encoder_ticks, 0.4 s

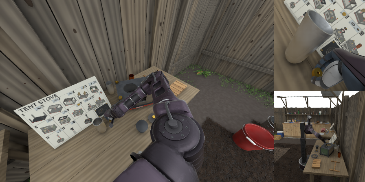R joints 66 58 -110 113 15 -46 82, 441 -190 758, 1 -1 -100, 98 19 0, 19, tips 12 23 105, 17 54 105, 3 55 105, -11 48 102, -23 49 92. Torso joints 652. Base. Head -52 46. Camera 100 -66 1374, 43 -55 -72, -79 -62 0
2800,2708,796,3339,2218,1521,2986,19,12,23,105,17,54,105,3,55,105,-11,48,102,-23,49,92,652,0,0,2048,1457,2570

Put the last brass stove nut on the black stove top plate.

2997,2727,716,3309,2514,1681,2642,3,13,30,103,17,49,104,4,53,104,-11,49,102,-23,49,92,652,0,0,2048,1457,2570
